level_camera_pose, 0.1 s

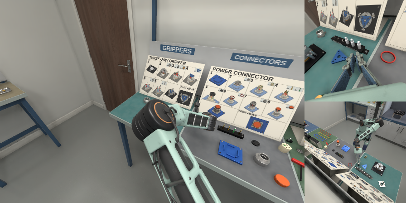R 218 564 607, -15 58 80, 98 -2 20, 6. Base. Camera 606, 0 59 81, 100 0 0
R555641402485558580598498520006 B500500500

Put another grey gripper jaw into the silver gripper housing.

R555635402485558580598498520000
